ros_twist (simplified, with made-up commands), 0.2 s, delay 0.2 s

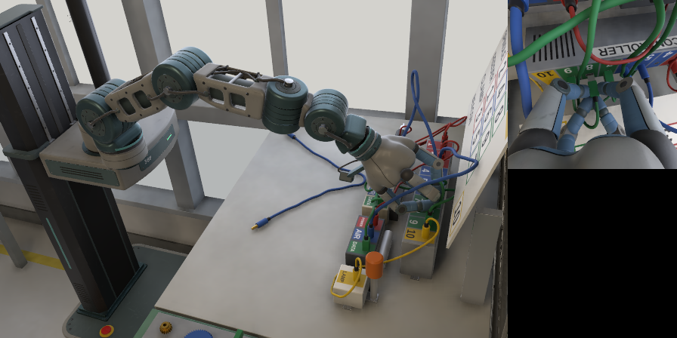R 894 -117 988, 72 15 -68, 48 60 64, 5, tips 0 -15 154, 21 0 158, 0 9 152, -8 0 152. Base. Camera 938 -901 1634, -37 72 -59, 92 38 -12

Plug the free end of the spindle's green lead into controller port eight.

twist: {linear: {x: 0.007, y: 0.002, z: -0.008}, angular: {x: 0.00, y: 0.00, z: 0.00}}
gripper: {position: 0.000}
thumb: {thumb_x: 0.000, thumb_y: 0.000, thumb_z: 0.000}
index: {index_x: 0.000, index_y: 0.000, index_z: 0.000}
middle: {middle_x: 0.000, middle_y: 0.000, middle_z: 0.000}
ring: {ring_x: 0.000, ring_y: 0.000, ring_z: 0.000}
cmd_vel: {linear: {x: 0.000, y: 0.000}, angular: {z: 0.00}}
